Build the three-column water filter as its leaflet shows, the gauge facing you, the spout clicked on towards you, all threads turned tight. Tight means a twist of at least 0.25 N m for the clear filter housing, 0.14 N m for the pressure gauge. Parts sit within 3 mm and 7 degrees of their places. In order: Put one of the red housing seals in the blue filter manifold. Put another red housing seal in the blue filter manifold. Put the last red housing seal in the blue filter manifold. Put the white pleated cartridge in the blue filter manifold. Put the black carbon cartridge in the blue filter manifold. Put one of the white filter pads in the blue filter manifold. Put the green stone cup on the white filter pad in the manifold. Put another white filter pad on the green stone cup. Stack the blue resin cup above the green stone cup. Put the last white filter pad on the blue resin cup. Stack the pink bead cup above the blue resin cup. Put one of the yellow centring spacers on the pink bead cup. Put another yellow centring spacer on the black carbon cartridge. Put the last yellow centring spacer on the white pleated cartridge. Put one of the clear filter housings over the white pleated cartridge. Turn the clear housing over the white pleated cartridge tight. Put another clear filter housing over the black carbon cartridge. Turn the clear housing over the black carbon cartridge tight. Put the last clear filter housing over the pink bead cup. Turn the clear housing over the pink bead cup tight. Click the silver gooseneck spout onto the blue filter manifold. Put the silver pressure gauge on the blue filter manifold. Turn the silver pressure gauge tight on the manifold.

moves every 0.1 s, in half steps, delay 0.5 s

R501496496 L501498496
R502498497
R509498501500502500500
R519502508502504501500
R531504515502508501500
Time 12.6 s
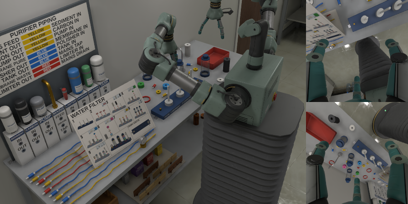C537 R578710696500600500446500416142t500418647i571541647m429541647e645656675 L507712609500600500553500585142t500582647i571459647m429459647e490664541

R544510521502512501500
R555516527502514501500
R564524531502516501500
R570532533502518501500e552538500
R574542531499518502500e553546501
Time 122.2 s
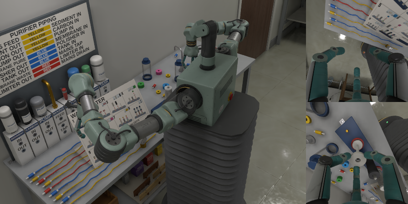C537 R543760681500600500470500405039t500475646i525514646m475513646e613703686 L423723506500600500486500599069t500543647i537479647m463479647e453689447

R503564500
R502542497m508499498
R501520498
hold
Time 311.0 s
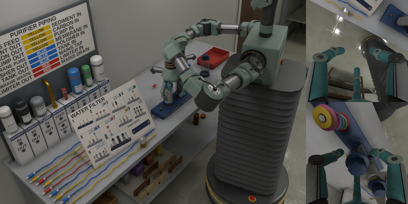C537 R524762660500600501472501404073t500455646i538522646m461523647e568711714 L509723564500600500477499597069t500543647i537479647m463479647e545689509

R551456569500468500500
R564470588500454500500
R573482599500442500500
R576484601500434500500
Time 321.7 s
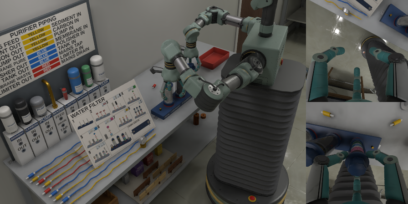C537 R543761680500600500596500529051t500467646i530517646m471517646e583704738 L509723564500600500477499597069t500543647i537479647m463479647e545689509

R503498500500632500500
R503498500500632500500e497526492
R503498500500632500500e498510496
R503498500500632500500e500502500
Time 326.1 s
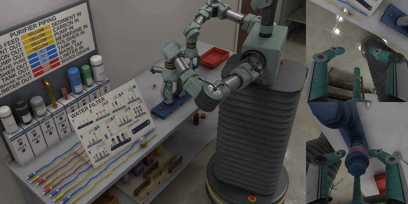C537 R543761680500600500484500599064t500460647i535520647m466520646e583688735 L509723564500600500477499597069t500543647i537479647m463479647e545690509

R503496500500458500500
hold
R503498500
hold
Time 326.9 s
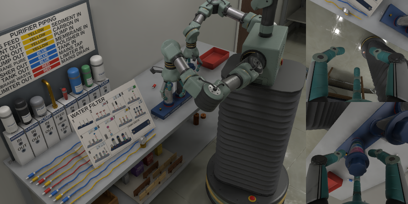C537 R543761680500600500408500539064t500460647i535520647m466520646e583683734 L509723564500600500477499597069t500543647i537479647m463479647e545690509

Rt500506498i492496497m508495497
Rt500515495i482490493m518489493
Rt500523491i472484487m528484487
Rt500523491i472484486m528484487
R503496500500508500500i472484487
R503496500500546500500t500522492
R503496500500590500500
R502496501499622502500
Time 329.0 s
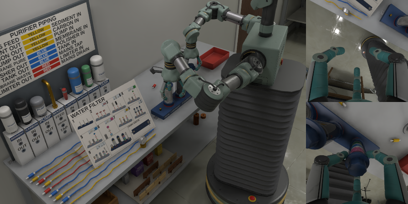C537 R543762680500600500568500573051t500467646i530517646m471517646e583694737 L509723564500600500477499597069t500543647i537479647m463479647e545689509

R504496501500634500500
R503496500500634500500
R503496500500632500500
R504498498500632500500
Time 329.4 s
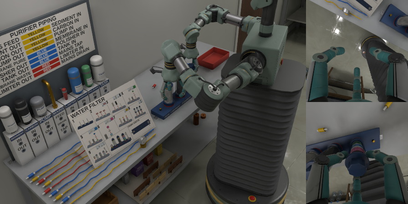C537 R543762680500600500599500488051t500467646i530517646m471517646e583701738 L509723564500600500477499597069t500543647i537479647m463479647e545689509

R504498498500632500500
R503496500500632500500e495546488
R503496500500632500500
R503496500500626500500
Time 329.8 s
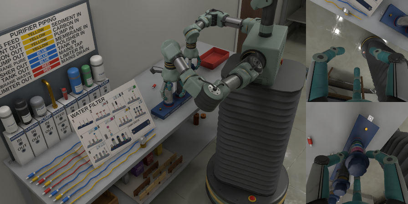C537 R543762680500600500565500424051t500467646i529517646m471517646e583706738 L509723564500600500477499597069t500543647i537479647m463479647e545689509

R503496500500588500500m526484488
hold
R503496500
hold
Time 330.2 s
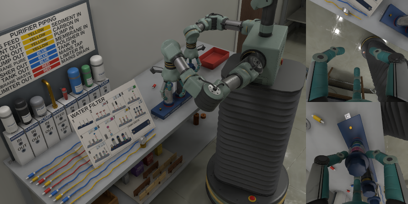C537 R543762680500600500477500403051t500467646i529517646m471517646e583716736 L509723565500600500477499597069t500543647i537479647m463479647e545689509

hold
Rt500511497i486491495m514491495
Rt500501500i500500501m501500500
Rt500499500i501501500m499501500
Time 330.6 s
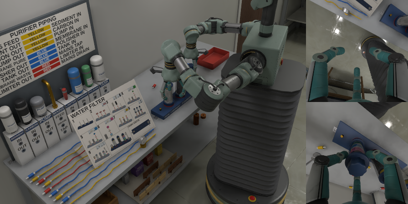C537 R543762680500600500434500425051t500467646i529517646m471517646e583719735 L509723565500600500477499597069t500543647i537479647m463479647e545689509

Rt500498500i502502500m498502500
Rt500497500i503502500m497502500
Rt500497500i503502500
hold
Rm498501500
Rt500499500
Rt500499500
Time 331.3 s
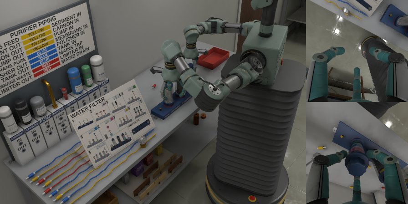C537 R543762680500600500434500425057t500464647i531518647m469518647e583719735 L509723564500600500477499597069t500543647i537479647m463479647e545689509

R504498501500476500500
R504498501500432500500
R503498500500392500500
R503498500500372500500
R503496500500368500500
R502496501499368502500
R502496501499368502500
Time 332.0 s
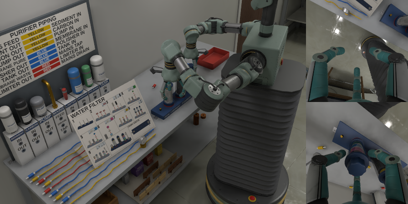C537 R543762680500600500441500419063t500461647i534520647m466520646e583717735 L509723564500600500477499597069t500543647i537479647m463479647e545689509

R504498501500366500500
R504498501500366500500
R504498501500368500500e500470500
R502496501500368500500
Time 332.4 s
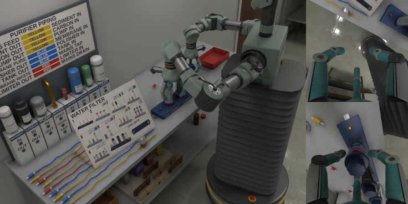C537 R543762680500600501515501401063t500460647i534520647m466520646e583710737 L509723564500600500477499597069t500543647i537479647m463479647e545689509

R502496501500368500500
R502496501500368500500
R504498501500368500500
R504498501500368500500
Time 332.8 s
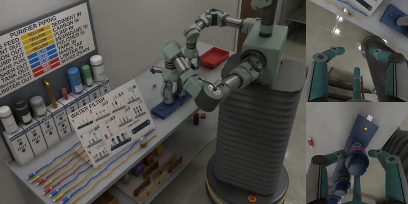C537 R543762680500600500578500437063t500460647i534520647m466520646e583704737 L509723564500600500477499597069t500543647i537479647m463479647e545689509

R503498500500366500500
R503498500500366500500
R503498500500368500500
R502496501498368499500
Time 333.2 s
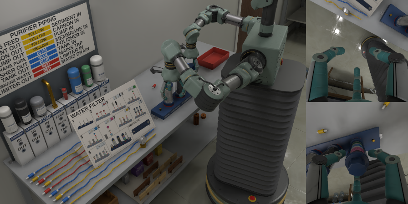C537 R543762680500600500597500525063t500460647i534520647m466520646e583696737 L509723564500600500477499597069t500543647i537479647m463479647e545689509

R503496500498368499500
R502496501500366500500e498484493
R504498501500368500500
R504498501500368500500
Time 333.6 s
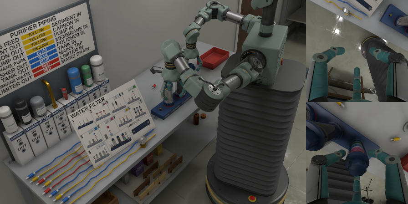C537 R543762680500600500545500589063t500460647i534520647m466520646e583690736 L509723564500600500477499597069t500543647i537479647m463479647e545689509

R503498503500368500500
R502498501500392500500
R502498501500436500500
hold
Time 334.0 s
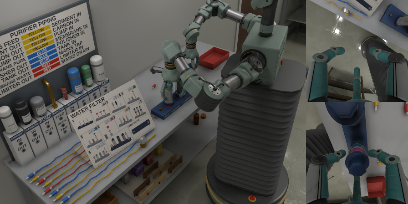C537 R543762680500600500464500593063t500460647i534520647m466520646e583687735 L509723564500600500477499597069t500543647i537479647m463479647e545689509

hold
hold
Rt500504500i496498500m504498500
Rt500511500i495497500m509495500
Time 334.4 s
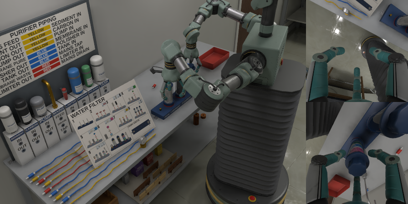C537 R543762680500600501410500544063t500460647i534520647m466520646e583683734 L509723564500600500477499597069t500543647i537479647m463479647e545689509

Rt500507500
Rt500501500i495497500m504498500
Rt500505498i494496498m505496498
R503498500t500514495i484490494m516490494
Rt500523492i475486488m525485488
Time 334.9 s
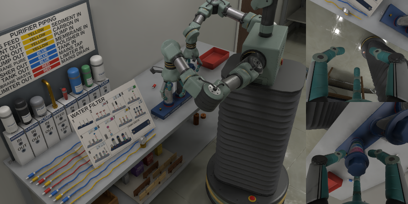C537 R543762680500600501408500539057t500464647i532518647m468518647e583683734 L509723564500600500477499597069t500543647i537479647m463479647e545689509

Rt500525491i473484487m528484486
R504496501499508502500t500524491
R504496501499546502500t500523491
R502496501500590500500m527483486
R503496500500620500500i473485487m526482487
R503496500500630500500
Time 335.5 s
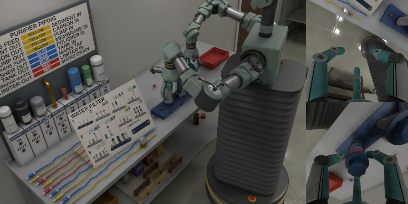C537 R543762680500600501408500540051t500466646i529517646m471517646e583683734 L509723564500600500477499597069t500543647i537479647m463479647e545689509

R504496501499634502500
R503496503500634500500
R504496501500634500500
R503496500500632500500
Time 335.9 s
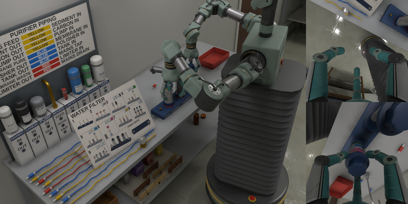C537 R543762680501600500427500569051t500467646i529516646m472518646e583684734 L509723565500600500477499597069t500543647i537479647m463479647e545689509

R504496501502634501500
R504496501502634501500e496536502
R504496501500634500500
R504496501500632500500
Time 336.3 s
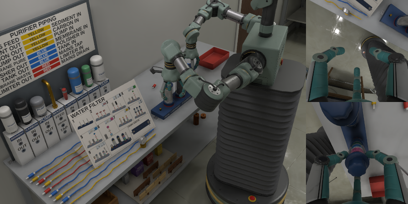C537 R543762680501600500512500599051t500467646i529517646m471518646e583690736 L509723564500600500477499597069t500543647i537479647m463479647e545689509

R504496501500632500500
R504496501500632500500m526481487
R504496501500634500500
R503496500500634500500
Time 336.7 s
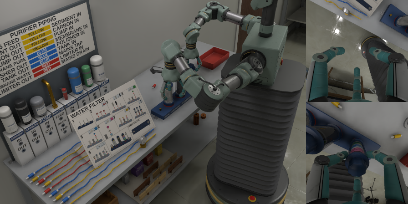C537 R543762680500600500582500557051t500467646i529517646m471518646e583696737 L509723564500600500477499597069t500543647i537479647m463479647e545689509

R503496500500634500500
R504496498500632500500
R504496498500632500500
R503496500500632500500
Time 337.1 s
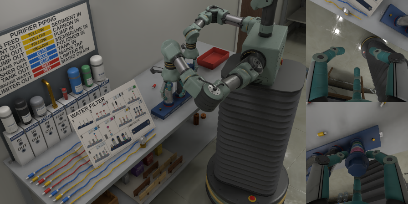C537 R543762680500600500597500477051t500467646i529517646m471517646e583701738 L509723564500600500477499597069t500543647i537479647m463479647e545689509

R503496500500632500500
R503496500500632500500e495546488
R503496500500634500500
R503496500500626500500
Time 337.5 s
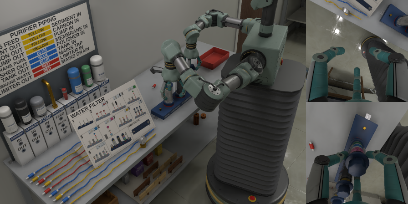C537 R543762680500600500548500412051t500467646i529517646m471517646e583708737 L509723565500600500477499597069t500543647i537479647m463479647e545689509

R503496500500586500500
R503496500500542500500
hold
hold
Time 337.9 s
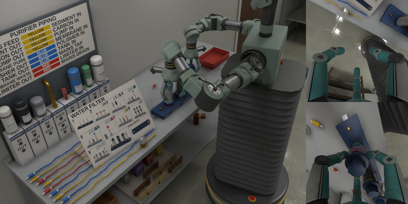C537 R543762680500600500467500406051t500467646i529517646m471517646e583716736 L509723564500600500477499597069t500543647i537479647m463479647e545690509

hold
hold
Rt500517494i479489492m520485491
Rt500506498i493496498m507495498
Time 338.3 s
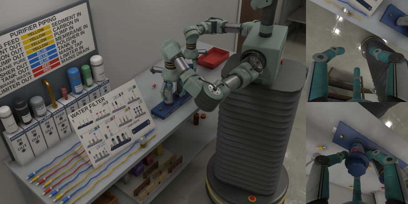C537 R543763680500600500434500425051t500467646i529517646m471517646e583719735 L509723565500600500477499597069t500543647i537479647m463479647e545689509

Rt500499500i501500500m499500500
Rt500498500i502501500m498501500
Rt500497500i503502500m498502500
Rt500497500i503502500m497502500
Rt500497500i503502500m497502500
hold
R504498501500492500500
R504498501500454500500i501501500
R503498500500410500500
R502498501500378500500
R502498501500368500500
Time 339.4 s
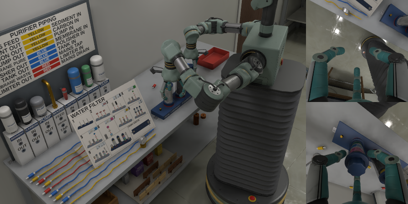C537 R543762680500600500434500425061t500461647i533519647m466520647e583719735 L509723564500600500477499597069t500543647i537479647m463479647e545689509

R504498501500368500500
R503498500499368502500
R503496500499368502500
R502496501500368500500
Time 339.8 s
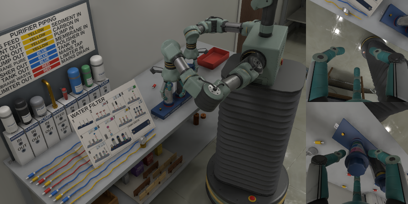C537 R543762680500600500455500411063t500461647i534520646m466520646e583717736 L509723564500600500477499597069t500543647i537479647m463479647e545689509

R503496503500368500500
R504498501500368500500e500472500
R503498500500368500500
R503498500500368500500
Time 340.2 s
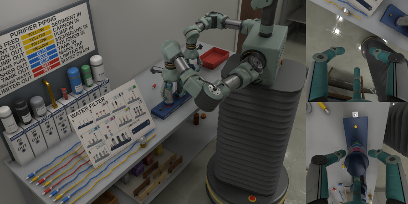C537 R543763680500600500536500407063t500461647i534520646m466520646e583709737 L509723564500600500477499597069t500543647i537479647m463479647e545689509

R502498501500366500500
R503496503500366500500
R503496500500366500500
R503496500500368500500
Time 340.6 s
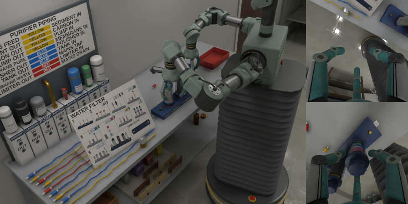C537 R543762680500600500596500474063t500461647i534520646m466520646e583701737 L509723564500600500477499597069t500543647i537479647m463479647e545689509

R503498500500368500500
R503498503500368500500
R502498501498368499500
R503498500498368499500
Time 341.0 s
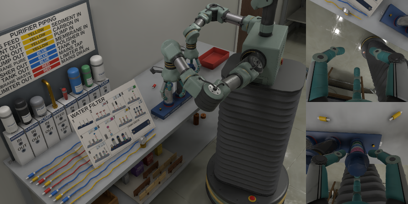C537 R543762680500600500584500554063t500461647i534520646m466520646e583694737 L509723564500600500477499597069t500543647i537479647m463479647e545689509

R503498500500368500500
R504496501499374502500
R503496503499412502500
hold
